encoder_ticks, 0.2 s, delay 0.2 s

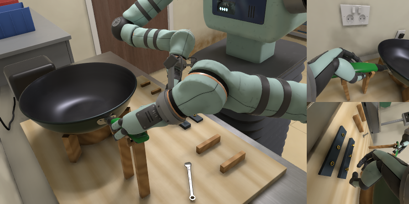R joints 49 39 -77 133 39 -105 68, 352 -55 909, 40 -30 -87, 59 81 0, 8, tips 15 25 90, 15 54 92, 5 36 62. L joints 52 39 -31 84 88 -63 61, 600 98 1041, -8 -70 -71, -100 9 2, 15, tips 11 -24 104, 21 -57 105, 4 -46 102. Torso joints 302. Base. Camera 831 484 1397, -52 -65 -56, -75 66 -7
2607,2489,1170,3566,2487,857,2823,8,15,25,90,15,54,92,5,36,62,2637,2497,1700,3006,3046,1327,2747,15,11,-24,104,21,-57,105,4,-46,102,302,0,0,2048

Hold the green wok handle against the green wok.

2606,2489,1170,3567,2487,855,2824,8,14,24,90,14,54,92,5,37,62,2639,2496,1698,3006,3048,1325,2746,23,10,-19,104,21,-62,105,4,-52,103,302,0,0,2048
